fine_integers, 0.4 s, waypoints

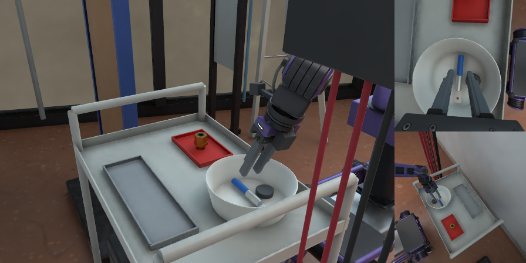R 559 34 855, 13 -34 -93, -99 0 -13, 26. Camera 971 521 1273, -44 -77 -47, -87 49 1
55921,3405,85486,20590,-21150,5015,2589

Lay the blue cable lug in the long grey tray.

56561,2058,80806,20614,-21164,5008,2589
